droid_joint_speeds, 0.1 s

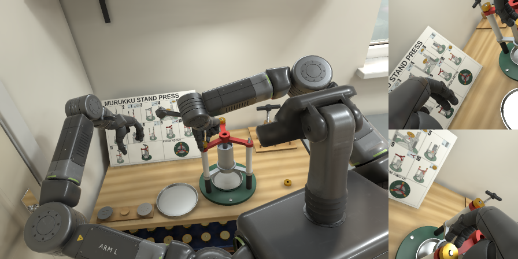R joints 133 -4 -103 82 94 -98 116, 484 66 247, 0 0 -100, 80 -60 0, 32, tips 15 23 124, 24 71 126, 6 70 125, -9 40 60, -21 39 54. L joints 112 54 -78 79 108 -79 -22, 567 287 272, 0 0 -100, -65 76 0, 59, tips 15 -10 124, 24 -84 125, 7 -84 125, -10 -41 66, -21 -39 60. Torso joints 199. Base. Camera -173 287 794, 78 -23 -58, -36 -93 -11

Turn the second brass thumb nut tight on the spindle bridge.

[-0.01, -0.02, 0.00, -0.01, 0.00, 0.01, 0.02, 0.65, 0.000, 0.000, 0.000, 0.000, 0.000, 0.000, 0.000, 0.000, 0.000, 0.000, 0.000, 0.000, 0.000, 0.000, 0.000, 0.00, 0.00, 0.00, 0.00, 0.00, 0.00, 0.01, 0.38, 0.000, 0.000, 0.000, 0.000, 0.000, 0.000, 0.000, 0.000, 0.000, 0.000, 0.000, 0.000, 0.000, 0.000, 0.000, 0.000, 0.000, 0.000, 0.00]
